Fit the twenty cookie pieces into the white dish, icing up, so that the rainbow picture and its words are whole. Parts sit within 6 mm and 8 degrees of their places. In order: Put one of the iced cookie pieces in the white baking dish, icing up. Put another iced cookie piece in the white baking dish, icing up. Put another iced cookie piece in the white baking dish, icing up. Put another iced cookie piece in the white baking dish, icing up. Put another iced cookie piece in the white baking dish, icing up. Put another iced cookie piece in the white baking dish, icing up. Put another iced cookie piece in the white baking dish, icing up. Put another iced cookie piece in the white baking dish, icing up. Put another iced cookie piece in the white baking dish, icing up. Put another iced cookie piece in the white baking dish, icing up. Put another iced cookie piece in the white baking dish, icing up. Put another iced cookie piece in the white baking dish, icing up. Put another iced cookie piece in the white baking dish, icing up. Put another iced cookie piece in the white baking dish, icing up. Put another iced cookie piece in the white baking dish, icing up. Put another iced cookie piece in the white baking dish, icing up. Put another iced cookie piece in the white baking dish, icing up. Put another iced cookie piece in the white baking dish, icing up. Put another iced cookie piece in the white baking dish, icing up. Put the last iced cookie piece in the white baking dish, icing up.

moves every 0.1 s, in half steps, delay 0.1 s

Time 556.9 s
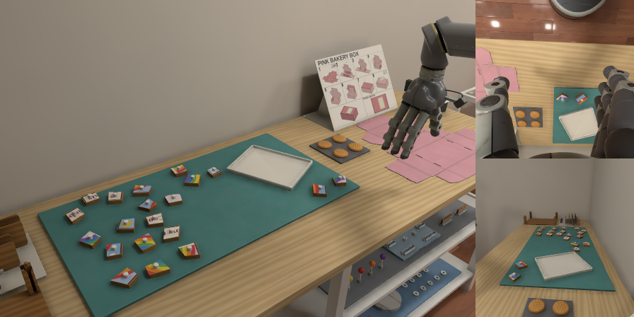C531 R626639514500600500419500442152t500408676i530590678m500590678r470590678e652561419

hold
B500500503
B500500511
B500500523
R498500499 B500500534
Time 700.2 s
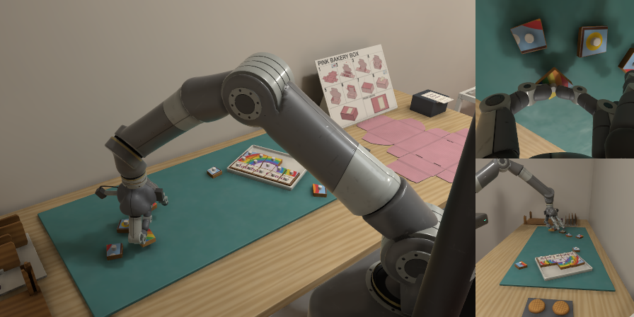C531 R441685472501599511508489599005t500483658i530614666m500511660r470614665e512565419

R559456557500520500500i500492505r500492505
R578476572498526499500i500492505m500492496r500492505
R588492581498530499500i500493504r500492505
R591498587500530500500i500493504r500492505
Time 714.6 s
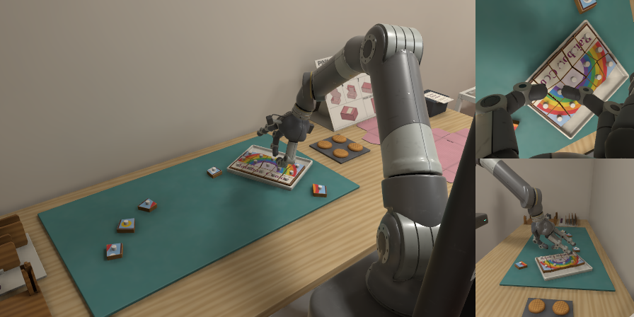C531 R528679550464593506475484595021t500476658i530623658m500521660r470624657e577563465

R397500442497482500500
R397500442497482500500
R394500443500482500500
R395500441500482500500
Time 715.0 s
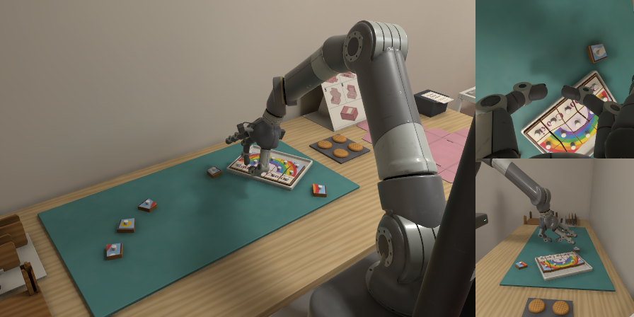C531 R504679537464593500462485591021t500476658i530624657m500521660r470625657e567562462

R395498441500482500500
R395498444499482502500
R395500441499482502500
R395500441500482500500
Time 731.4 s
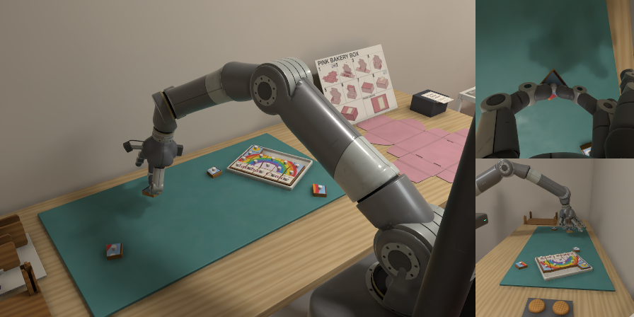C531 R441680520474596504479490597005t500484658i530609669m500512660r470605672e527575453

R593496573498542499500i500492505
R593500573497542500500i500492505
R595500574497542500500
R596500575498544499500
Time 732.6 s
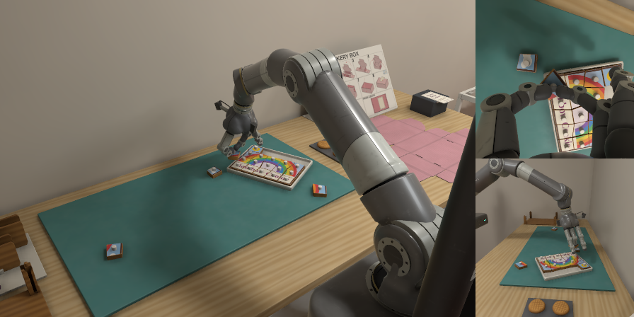C531 R503679570487597522571494570005t500484658i530598675m500512660r470608670e542580468

R593500575499542502500
R586504569500540500500
R575510560502536501500
R554522544502526501500
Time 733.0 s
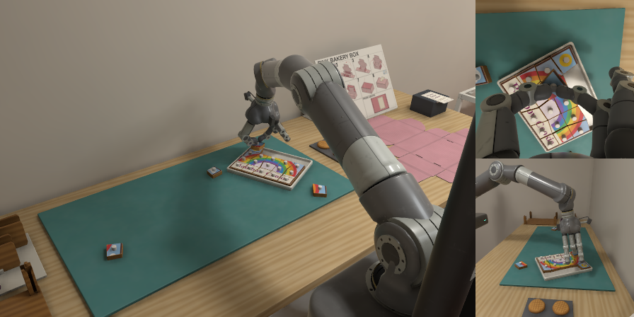C531 R523679586493597524589496545005t500484658i530598675m500512660r470608670e548592477

R535532527500514500500
R515522513501506498500
hold
hold
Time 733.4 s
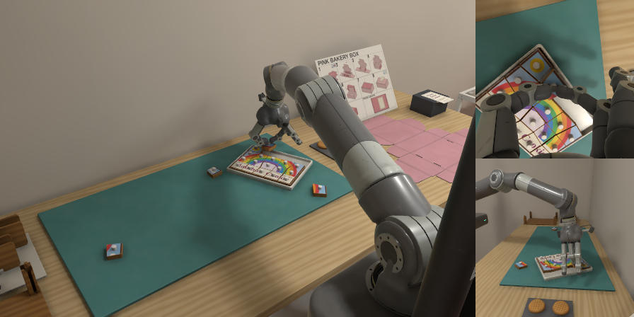C531 R530685592495597524593496535005t500484658i530598675m500512660r470608670e549598480

hold
R497510500500502494500
R496518499498502490500
R494522498m500491495
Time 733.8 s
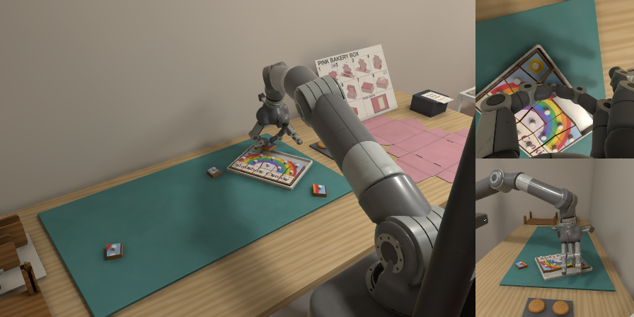C531 R529686592498597524594493535005t500484658i530598675m500512660r470608670e548600480

R498520499500500497500
R500516500
R496516499500502500500
R496514499
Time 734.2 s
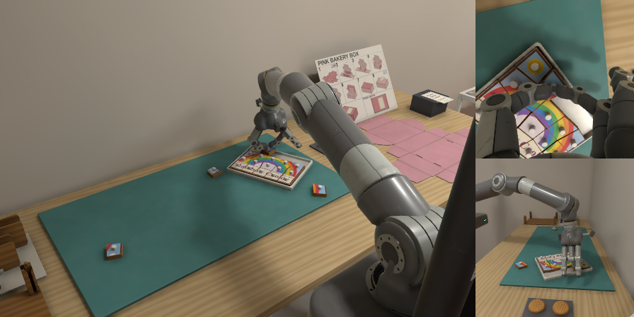C531 R529690592500597524594491534005t500484658i530598675m500512660r470608670e547603480

R499510502
R500506500
R500502500
hold
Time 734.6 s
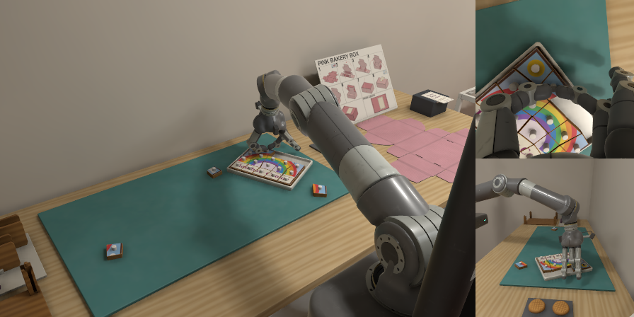C531 R529692592500597524594491534005t500483658i530598675m500511660r470608670e547603480

hold
R500502500500500497500t500503499m500495498
R500500500t500501500m500499500
R500500500501500498500t500498500m500502500
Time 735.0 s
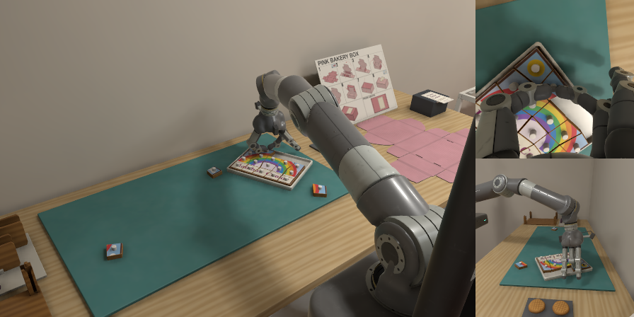C531 R528692592502597524594490534005t500483658i530598675m500512661r470608670e546604480

R500498500501500498500t500497500m500503500
R500490500500500500500t500495500m500505500
R501478498497500503500t500493500i500510494m500508500r500506496
R510464488497506503500t500495500i500515491r500511491
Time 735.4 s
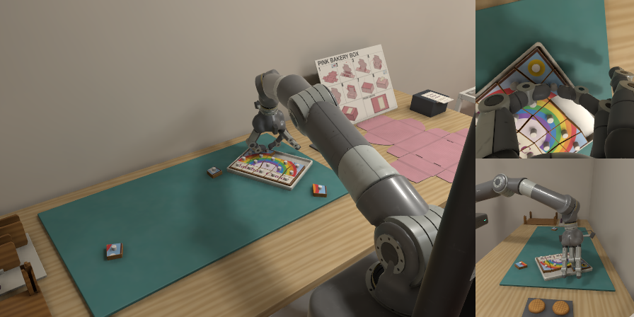C531 R528689591501597524594491534014t500479658i530600675m500516660r470609670e547603480

R518460473499514502500i500516490r500509493
R528466450500526500500t500499500i500514490
R542476430498536499500i500511491r500513490
R553486417497544497500i500509492
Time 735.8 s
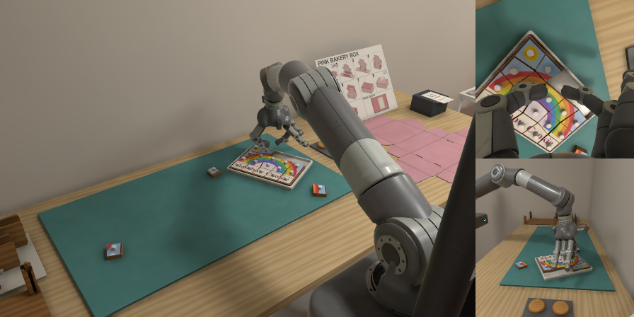C531 R535682581505597523598492516021t500476658i530618662m500521660r470615665e544586472

R563496406495552496500i500506495
R565500400494554498500r500505496
R565500397494554498500r500503497
R566500399494554498500
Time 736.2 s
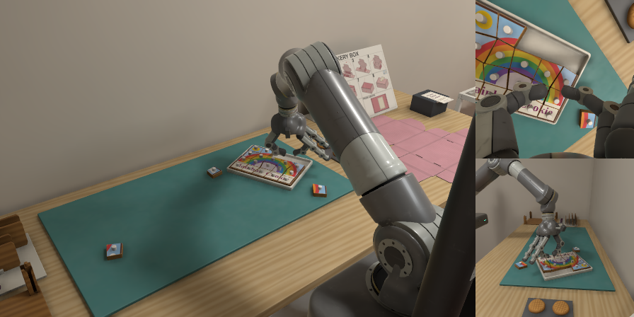C531 R550682560513598517597491476021t500476658i530625657m500521660r470624658e539571459

R565500400496554499500r500501499
R563504406496552499500e496466465
R558512415493548499500
R544528437494536500500
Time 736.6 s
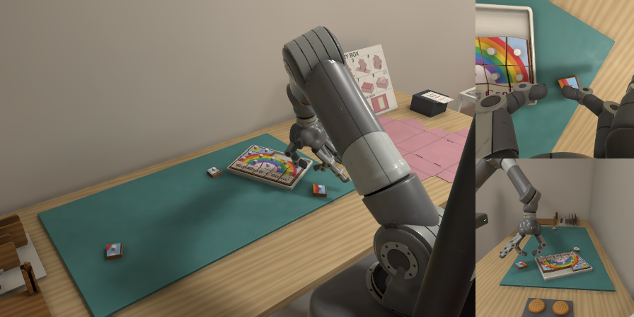C531 R564683539518598508580490441021t500476658i530624657m500521660r470625657e538563451

R527544460496522499500
R514536481497510497500
hold
hold
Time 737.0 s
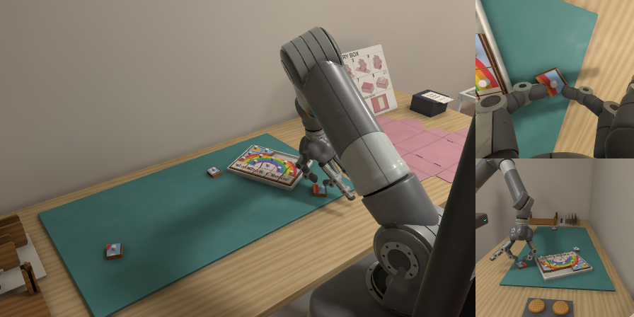C531 R567689533519598504574489433021t500476658i530624657m500521660r470625657e537564452

R500498500500500500500
R500500500t500503500m500497500
R500508500t500506500m500495500
R501518498m500495500
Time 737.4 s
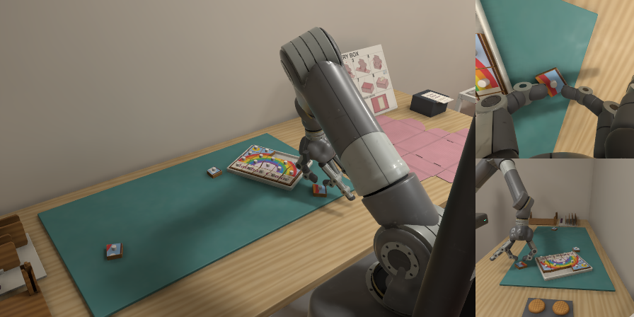C531 R567690533519598504574489433017t500478658i530624657m500519660r470625657e537565452

R501520498t500505500m500494500
R500514500t500504500m500494500
R500506500t500504500m500494500
R500502500t500504499m500494499
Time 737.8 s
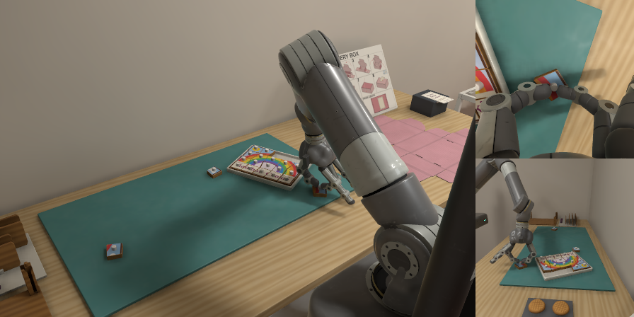C531 R568693533519598504574489433005t500483659i530624657m500512661r470625657e537566453

Rt500500499m500499499
Rt500501498i500499501m500496497r500498502
Rt500503497i500496504m500494496r500494505
Ri500493506r500493506
R500488500t500504497i500491507m500493496r500493506
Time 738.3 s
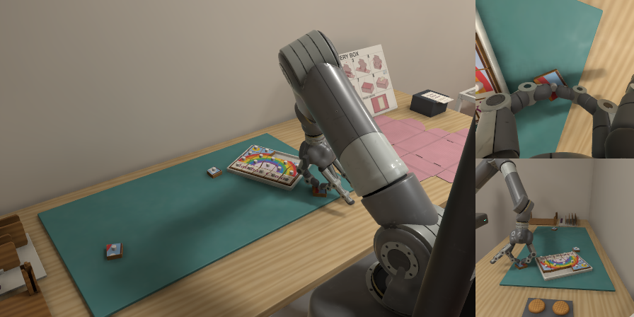C531 R568693533519598504574489433005t500483658i530622659m500511660r470621660e537566453

R500472500t500505497i500492506m500492496r500492506
R494456510500494500500i500492506r500492506
R486448525502484501500i500492505r500492506
R474454552502466501500i500492505r500492505
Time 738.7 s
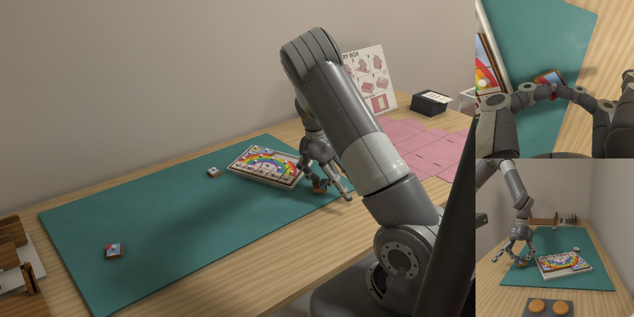C531 R566686535518598506576489436005t500483658i530612667m500511660r470612667e538563450

R462468578500450503500i500492505
R449484599500438503500i500492505r500497502
R446496609502430504500i500493504r500495503
R441500611503428505500
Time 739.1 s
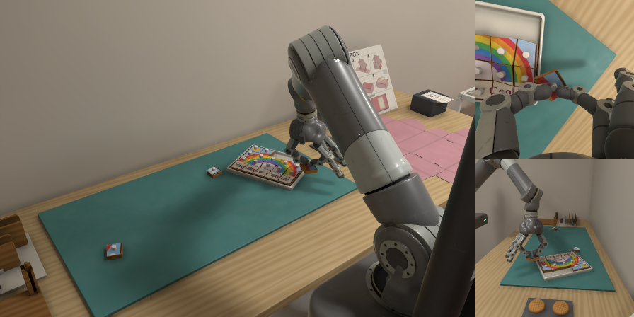C531 R557680553513598512596491472005t500483658i530602673m500511660r470606671e543568459

R444500610502428507500r500497501
R449502602502436507500i500498501r500499501
R455506588502444504500r500498501
R463512571502454504500
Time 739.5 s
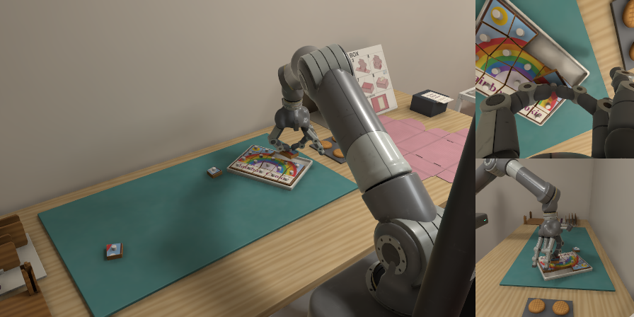C531 R544680576502599516597494523005t500483658i530599675m500511660r470603673e550583473

R475522550502468504500i500498500r500501499
R487524531502482504500r500500499
R494514513i500498500r500499500
R496502502502498501500i500498501r500497501
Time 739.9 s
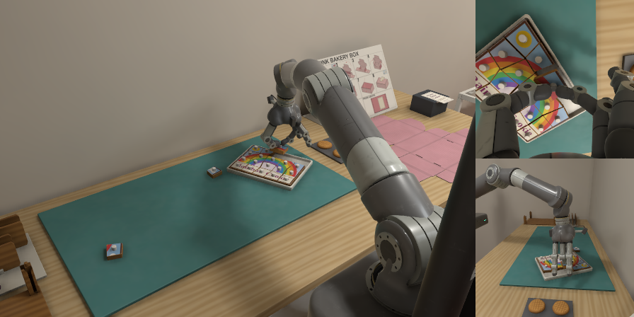C531 R539684586497599516590496543005t500483658i530596675m500511660r470601674e554594479

R500500497r500495502
hold
R500504500503500497500
R500512500505498491500
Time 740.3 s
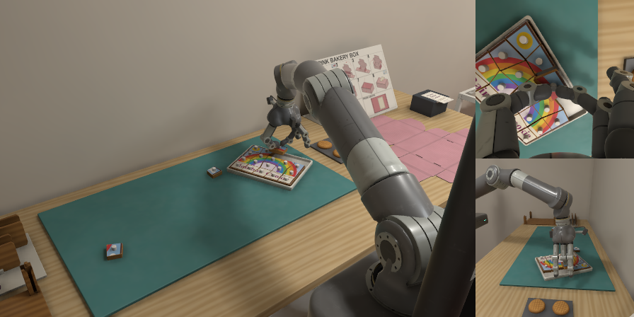C531 R539685586497599516590496543005t500483658i530595676m500511660r470596676e553593479

R498518499505498488500
R498520499
R500518500
R500516500
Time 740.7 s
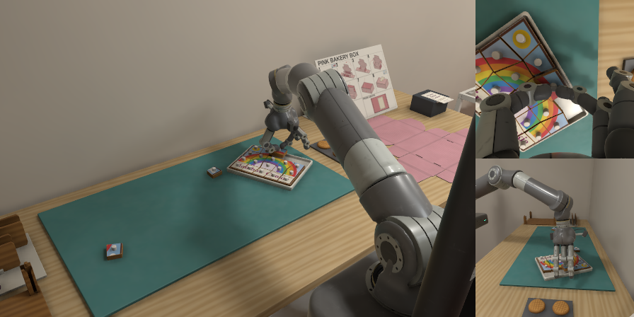C531 R539688586502598519589489544005t500483658i530595676m500511660r470596676e550594478

R497516500
R496514499
R498508499
hold
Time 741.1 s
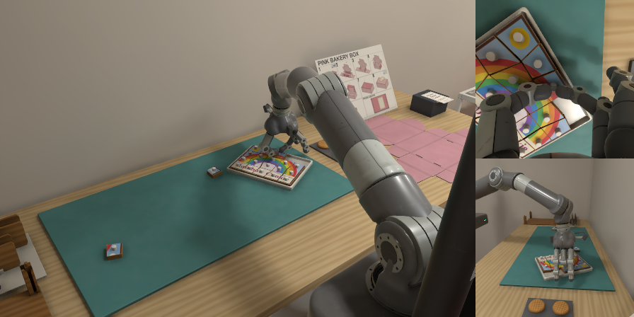C531 R539692586502598519589489544005t500483658i530595676m500511660r470596676e550595479

hold
hold
R502500501500500497500t500503499m500495498
R500500500501500496500t500501500m500499500
Rt500498500m500501500
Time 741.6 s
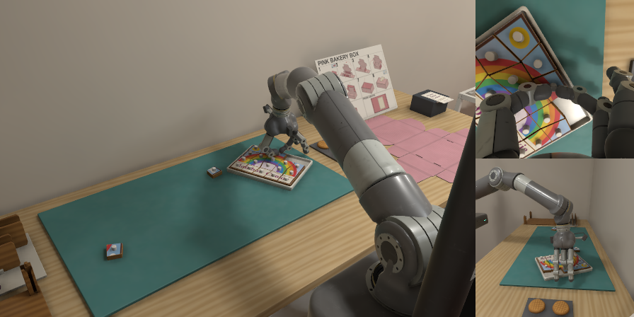C531 R539692586504598519589488544005t500483658i530595676m500511660r470596676e549595479

R500498500501500498500t500497500m500503500
R500486500500500500500t500495500m500505500
R498472499499500504500t500494500i500512494m500509500r500512494
R491458489t500496500i500519489r500520489
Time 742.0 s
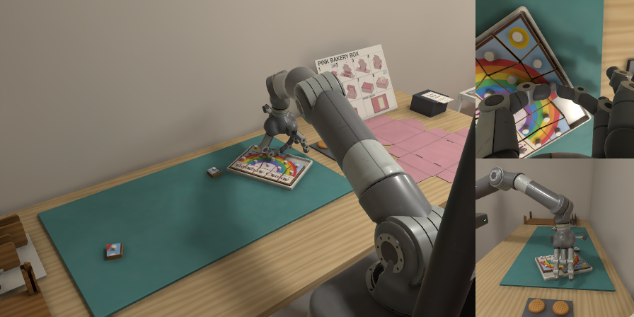C531 R539690586504598519589488544012t500480658i530595676m500515660r470596676e549593478

R478452476497498500500i500520488r500520488
R453458454i500516489r500515489
R431472433497496497500i500512491r500511491
R419486419497496497500i500509493
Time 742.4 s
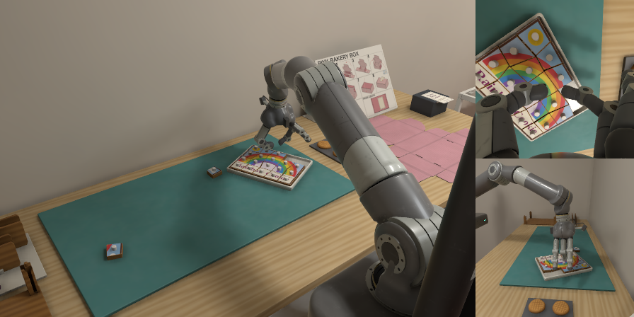C531 R531681578503598518589489545021t500477658i530617663m500521660r470618663e544583470

R414496416497496497500r500505496
R413500411496496499500
R413500411496494499500
R413498411496494499500
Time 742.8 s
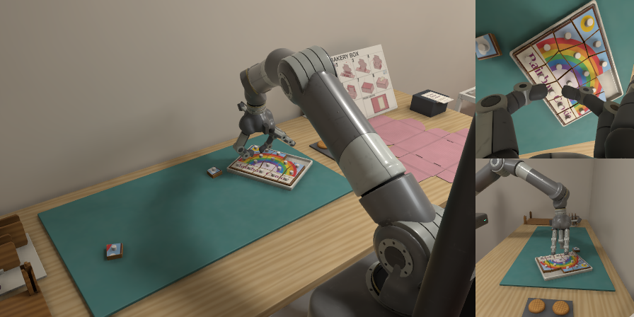C531 R513680559503599517587489548021t500477658i530625657m500521660r470625657e534573458

R413500411494496498500
R413500411495496496500
R410500412497494497500
R410500412496494499500
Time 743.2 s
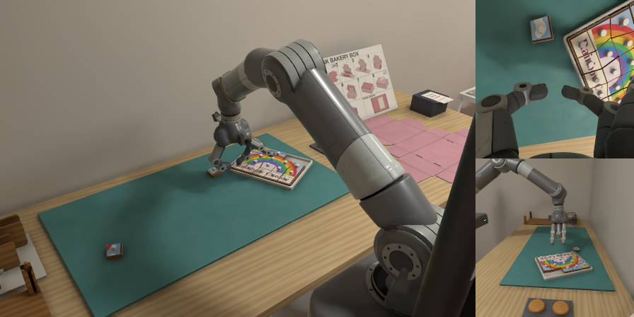C531 R493680538505599515585488552021t500477658i530624657m500521660r470625657e526568445

R413500411496496499500
R414500413496496499500e473494458
R413500411496494499500e473498461
R411500413497494497500e469502460
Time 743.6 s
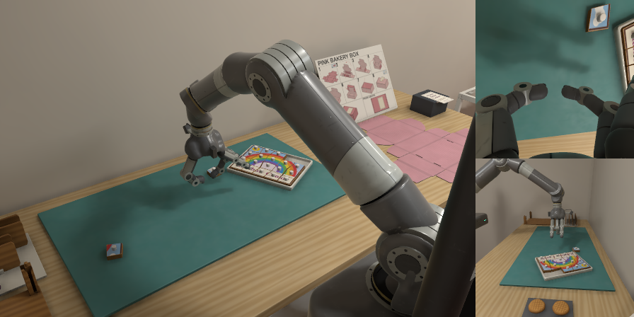C531 R474680518505599512582489556021t500477658i530624657m500521660r470625657e519567435

R411500413497494497500
R413500411496496499500
R413500411496496499500
R411500413497494497500
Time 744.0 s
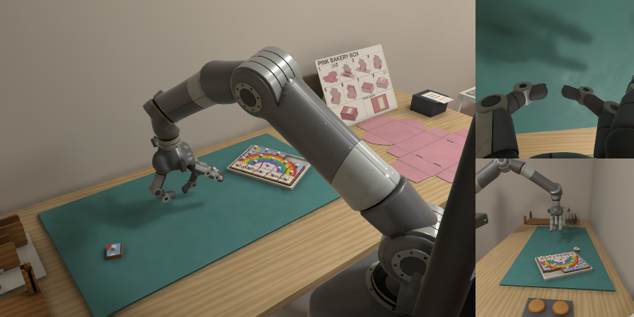C531 R455679498506599510580489559021t500477658i530624657m500521660r470625657e512569426

R411500413497494497500
R414502413496494499500
R416502414
R419508419498496499500
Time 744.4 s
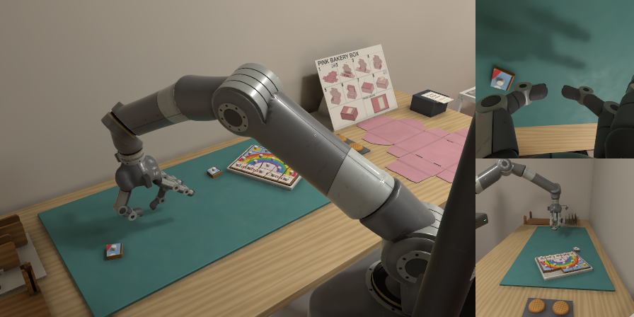C531 R436680478508599508577489562021t500477658i530624657m500521660r470625657e504575418

R427518426497494497500
R448540447
R470556471
R486540488
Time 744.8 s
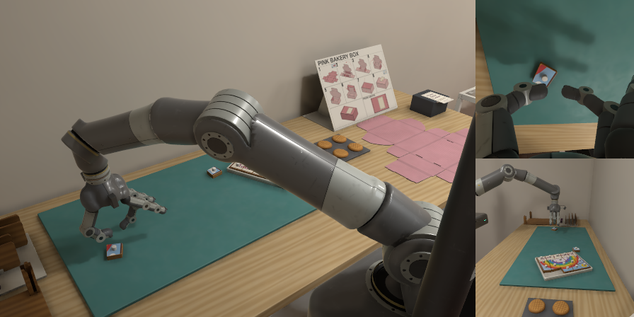C531 R422686464509599508576488564021t500477658i530624657m500521660r470625657e497585414

hold
hold
hold
hold
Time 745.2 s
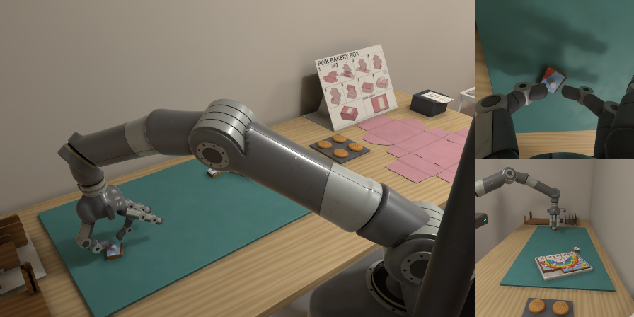C531 R421689463509599507576489564021t500477658i530624657m500521660r470625657e496586414

hold
R501512498t500505500m500495500
R501522498
R500520500t500505500m500495500
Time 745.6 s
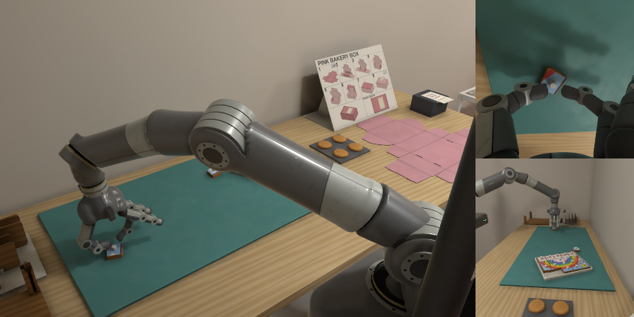C531 R421692463509599507576489565015t500480658i530624657m500518661r470625657e496587414

R500512500t500504500m500494500
Rt500503500m500494500
Rt500503500m500494500
Rt500501499m500498499
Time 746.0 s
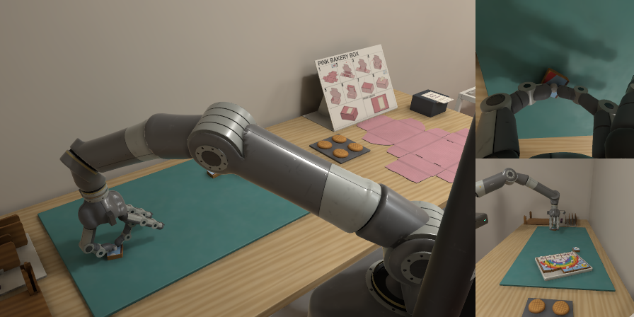C531 R421693463508599507576489565006t500483659i530624657m500512661r470625657e496587415

Rm500497497r500499501
Rt500502497i500497503m500495496r500496503
R502498501t500502498i500494505r500494505
R502482501t500503498i500493506m500495498r500493506
R503462503t500504498i500493505r500492506
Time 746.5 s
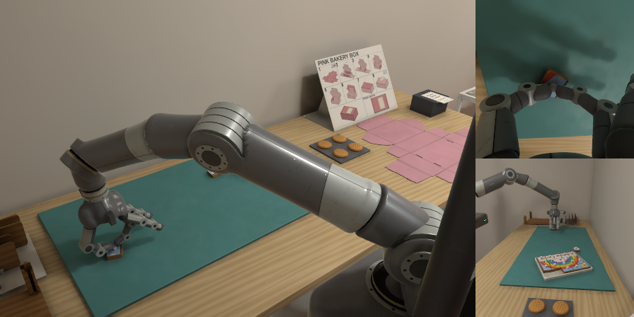C531 R421693463509599507576489565005t500483658i530620661m500511659r470620661e496587415

R511444509500496500500i500492506m500494498r500492506
R526438522500494500500t500505498i500492506m500493497r500492506
R550448546500492500500i500492505r500492505
R573466563497486500500i500492505m500492496r500492505
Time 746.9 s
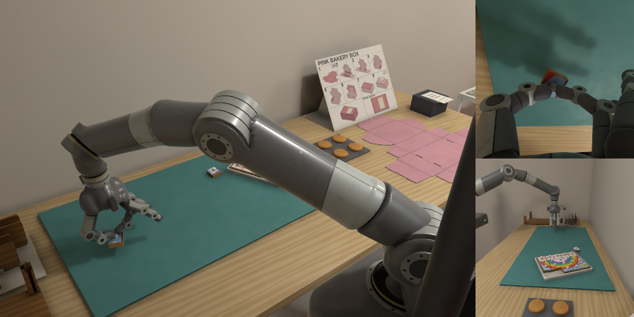C531 R425681467508599508573489567005t500483658i530612668m500511660r470611668e501577416

R586482577497484500500i500493504
R594494584500482500500t500505497i500492504r500493504
R596500585500482500500
R597498584500482500500i500494503
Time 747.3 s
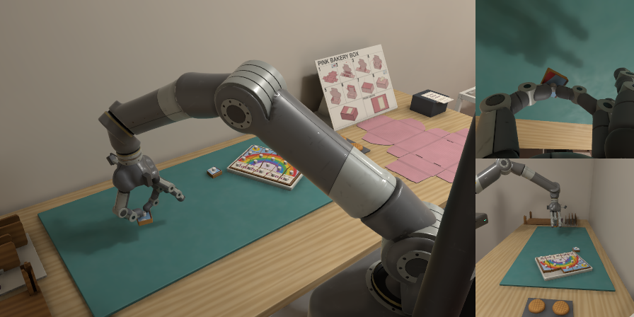C531 R444678484506599508564490576005t500483658i530602673m500511660r470603673e511568424

R596498585500482500500i500494503r500497501
R597500584500482500500
R596500585498482499500r500497501
R597500586498482499500r500496501
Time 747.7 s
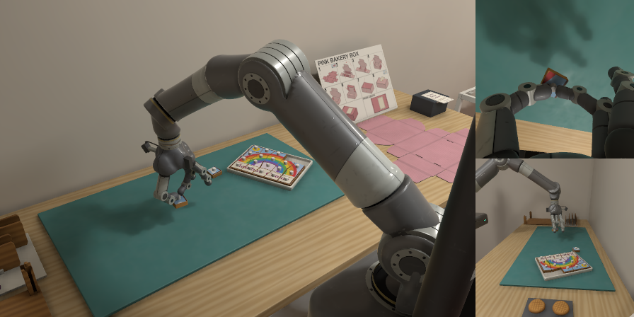C531 R465678503505600508553491585005t500483658i530596676m500511660r470598675e521563434

R596498585500482500500
R595498582500482500500
R597500584500482500500
R596502585500482500500
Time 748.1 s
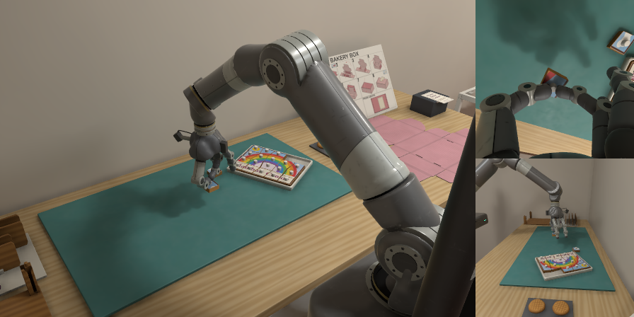C531 R486678523504600508540491591005t500483658i530595676m500511660r470594676e531563445

R596500585500482500500
R596498585500482500500
R597498584500482500500
R596500585502482501500
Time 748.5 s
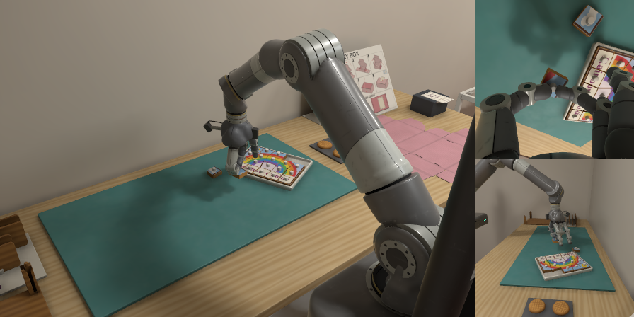C531 R507678542502600508526492596005t500483658i530595676m500511660r470594676e541566456

R596500585502482501500
R596500585500482500500
R596500585500482500500
R594502584500482500500
